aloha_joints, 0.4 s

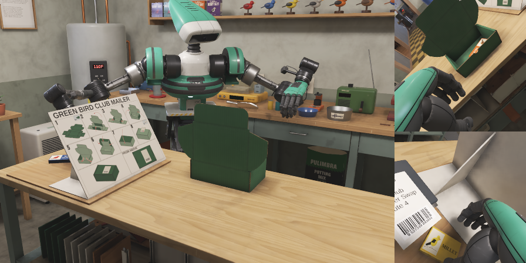R joints 31 63 -3 69 96 -98 -80, 449 -501 95, -1 0 -100, 36 93 0, 65, tips 15 7 125, 21 87 125, 4 86 126, -12 87 121, -28 90 109. L joints 45 52 -10 95 84 -89 -33, 524 312 199, 4 -5 -100, -61 79 -7, 36, tips 15 -21 124, 21 -72 125, 4 -73 126, -12 -73 121, -28 -75 110. Torso joints 249. Base. Camera 1829 -293 522, -95 17 -28, 17 99 0
[0.793, 0.914, -0.183, 1.653, 1.469, -1.562, -0.579, 0.38, 0.015, -0.021, 0.124, 0.021, -0.072, 0.125, 0.004, -0.073, 0.126, -0.012, -0.073, 0.121, -0.028, -0.075, 0.110, 0.537, 1.108, -0.044, 1.212, 1.672, -1.704, -1.397, 0.67, 0.015, 0.007, 0.125, 0.021, 0.087, 0.125, 0.004, 0.086, 0.126, -0.012, 0.087, 0.121, -0.028, 0.090, 0.109, 0.249, 0.000, 0.000, 0.000]

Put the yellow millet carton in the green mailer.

[0.794, 0.914, -0.183, 1.653, 1.469, -1.562, -0.578, 0.38, 0.014, -0.022, 0.124, 0.021, -0.072, 0.125, 0.004, -0.073, 0.126, -0.012, -0.072, 0.121, -0.028, -0.075, 0.110, 0.518, 1.103, -0.039, 1.212, 1.670, -1.689, -1.407, 0.67, 0.015, 0.007, 0.124, 0.021, 0.086, 0.126, 0.004, 0.087, 0.126, -0.013, 0.088, 0.121, -0.027, 0.090, 0.109, 0.249, 0.000, 0.000, 0.000]
